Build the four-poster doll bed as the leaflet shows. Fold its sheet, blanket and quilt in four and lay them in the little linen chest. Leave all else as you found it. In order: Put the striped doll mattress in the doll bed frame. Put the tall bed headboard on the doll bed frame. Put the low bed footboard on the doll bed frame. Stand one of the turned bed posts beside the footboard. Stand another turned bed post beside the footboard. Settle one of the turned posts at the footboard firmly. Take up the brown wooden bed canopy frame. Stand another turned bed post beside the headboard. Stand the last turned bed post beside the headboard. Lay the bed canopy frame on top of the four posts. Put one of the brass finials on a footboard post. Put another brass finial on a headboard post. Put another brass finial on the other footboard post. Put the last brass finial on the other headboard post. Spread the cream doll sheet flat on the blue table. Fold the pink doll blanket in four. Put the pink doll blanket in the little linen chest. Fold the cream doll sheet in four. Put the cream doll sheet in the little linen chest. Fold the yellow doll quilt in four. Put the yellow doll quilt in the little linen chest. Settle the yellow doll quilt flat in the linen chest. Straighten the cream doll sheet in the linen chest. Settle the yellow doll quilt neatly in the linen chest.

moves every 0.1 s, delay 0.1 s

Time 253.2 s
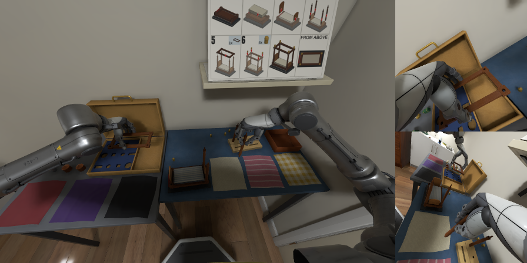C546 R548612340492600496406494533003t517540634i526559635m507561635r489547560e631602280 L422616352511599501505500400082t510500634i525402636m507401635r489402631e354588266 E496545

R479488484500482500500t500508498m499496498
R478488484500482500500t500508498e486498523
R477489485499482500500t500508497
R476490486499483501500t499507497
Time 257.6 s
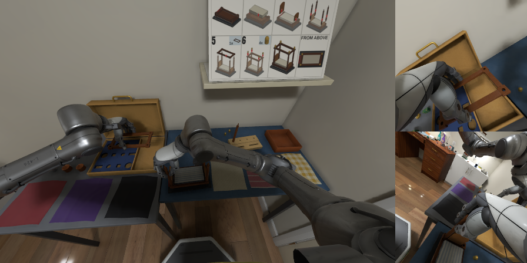C546 R471626313495600492401494491003t517540634i526559636m506560635r489547560e574619310 L423616352511599501505500400082t510500633i524402635m506401636r489402631e355588266 E496545

R503503498t497508498 Lt500488501
R502502498t497508498 Lt500488501
R501502499t497508498 Lt500488501
R501502499t497508497 Lt500487501
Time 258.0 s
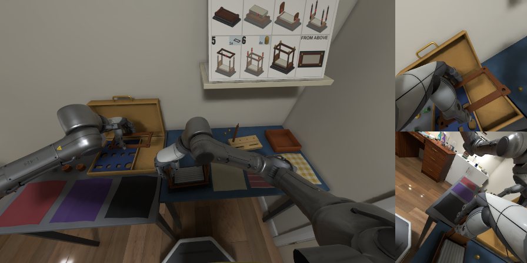C546 R471627313495600492401494492003t517540635i526559636m506560635r489547560e575619309 L423616352511599501505500400082t510500634i524402635m506401636r489402631e355588266 E496545

R501503499t497508497 Lt500487501
Rt497507497 Lt500488501
R501499499t497507498m500497499 Lt500488501
Rt497507498 Lt500488500
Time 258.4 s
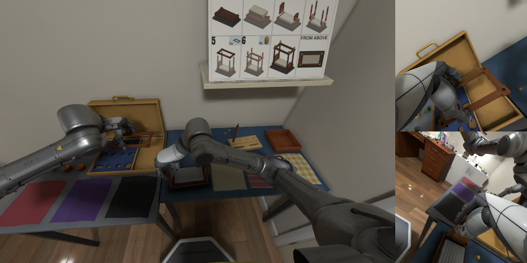C546 R471628313495600492401494491003t517540634i526559636m506560635r489547560e575619309 L423616352511599501505500400082t510500634i524402635m506401636r489402631e355588266 E496545

R501499500t497507498 Lt500488500
Rt497507498 Lt500488501
Rt497507498 Lt500488501
Rt497507498 Lt500488501
Rt498506498i500497499m500497499 Lt500488501
